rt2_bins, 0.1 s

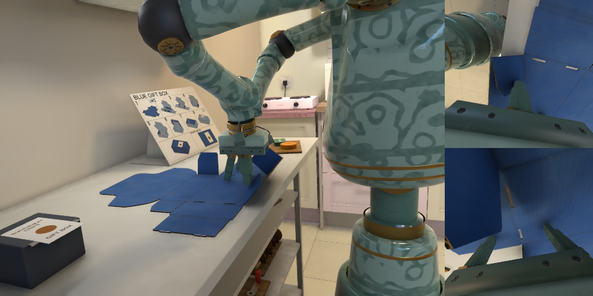R 436 -128 877, 31 1 -95, -4 100 0, 99. L 326 47 912, 2 -14 -99, 100 4 1, 0. Base. Camera 33 823 1173, 41 -89 -21, -91 -40 -8

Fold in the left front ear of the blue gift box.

0 128 128 128 128 128 128 24 141 130 126 128 128 128 255 128 128 128
